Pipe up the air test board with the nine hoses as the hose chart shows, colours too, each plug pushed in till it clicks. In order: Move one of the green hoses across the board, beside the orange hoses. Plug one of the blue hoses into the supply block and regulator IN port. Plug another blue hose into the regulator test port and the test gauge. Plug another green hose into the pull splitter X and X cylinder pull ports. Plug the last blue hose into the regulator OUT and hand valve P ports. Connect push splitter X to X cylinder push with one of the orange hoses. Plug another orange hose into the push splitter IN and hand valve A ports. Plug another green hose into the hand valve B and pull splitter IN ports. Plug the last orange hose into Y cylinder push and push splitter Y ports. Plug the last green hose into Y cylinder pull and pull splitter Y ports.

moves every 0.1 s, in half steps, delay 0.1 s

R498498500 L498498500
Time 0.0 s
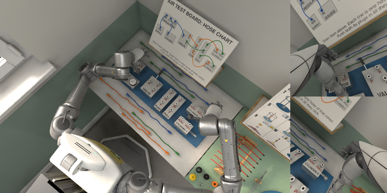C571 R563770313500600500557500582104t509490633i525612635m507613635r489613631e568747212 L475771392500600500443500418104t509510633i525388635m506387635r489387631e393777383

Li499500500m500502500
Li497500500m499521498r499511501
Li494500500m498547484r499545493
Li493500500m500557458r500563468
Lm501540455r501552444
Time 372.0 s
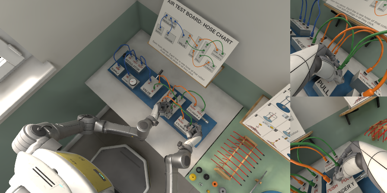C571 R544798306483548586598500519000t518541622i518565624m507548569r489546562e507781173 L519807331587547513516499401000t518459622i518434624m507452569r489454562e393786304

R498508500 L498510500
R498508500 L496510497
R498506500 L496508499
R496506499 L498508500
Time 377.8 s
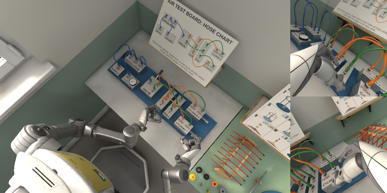C571 R538790287481552583598505519017t516528622i517574624m507547579r489544571e509771154 L500800321585552511516495401017t516473622i517426624m507453579r489457571e377790300

R485482481 L478480486
L489490494
hold
hold
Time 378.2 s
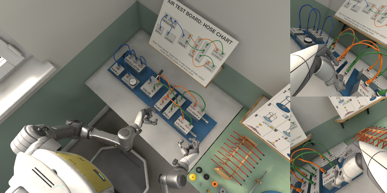C571 R535787282481552583598505519016t516528622i517574624m507547580r489543571e508769150 L495796318585552511516495401017t516473622i517426624m507453580r489457571e374791298

hold
hold
hold
R496496499
hold
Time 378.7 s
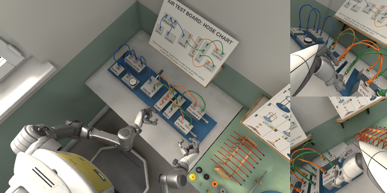C571 R535787283481552583598505519016t516528622i517574624m507547580r489543571e508769150 L495796318585551511516495401017t516473622i517426624m507453580r489457571e374791298

hold
hold
hold
hold
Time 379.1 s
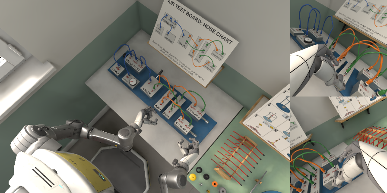C571 R535786283481552583598505519016t516528622i517574624m507547580r489543571e508769150 L495796318585551511516495401017t516473622i517426624m507453580r489457571e374791298

hold
hold
hold
hold
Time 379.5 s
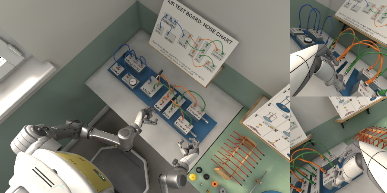C571 R535786283481552583598505519016t516528622i517574624m507547580r489543571e508769150 L495796318585551511516495401017t516473622i517426624m507453580r489457571e374791298

done
